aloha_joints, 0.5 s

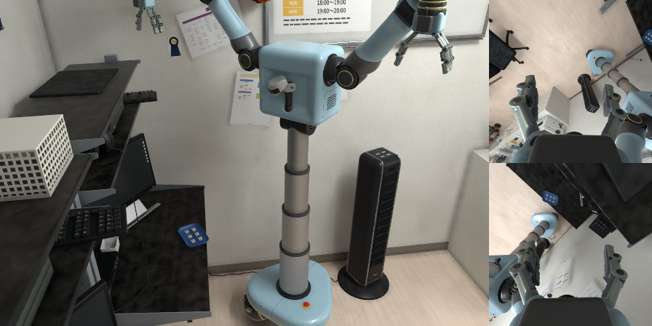R joints -4 146 70 145 -103 -12, 365 -512 918, 0 0 -100, 0 -100 0, 104. L joints -8 140 57 139 -107 -21, 355 586 917, 0 0 -100, 0 -100 0, 104. Torso joints 730. Camera 1476 893 1221, -68 -56 -47, -62 78 -3
[-0.137, 2.451, 1.000, 2.418, -1.873, -0.369, 1.00, -0.071, 2.545, 1.216, 2.529, -1.793, -0.202, 1.00, 0.730]

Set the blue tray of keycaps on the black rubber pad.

[-0.129, 2.444, 1.011, 2.412, -1.869, -0.364, 1.00, -0.067, 2.542, 1.222, 2.526, -1.790, -0.200, 1.00, 0.686]
